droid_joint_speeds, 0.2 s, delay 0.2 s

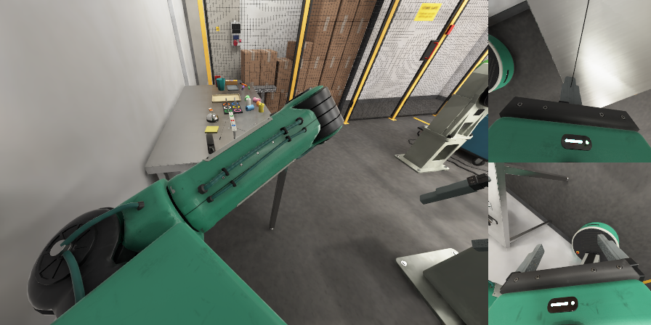R joints 85 49 -62 112 -72 89 -114, 519 -154 1002, 0 45 -89, 0 -89 -45, 110. L joints 107 -16 134 56 36 67 -95, 754 352 834, -8 26 -96, 96 28 0, 0. Torso joints 494. Camera 121 54 1296, 59 49 -64, 64 -77 0

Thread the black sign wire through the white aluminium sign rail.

[0.00, 0.00, 0.00, 0.00, 0.00, 0.00, 0.00, 0.00, -0.08, -0.07, 0.02, -0.26, 0.05, 0.16, 0.22, 1.00, 0.000]
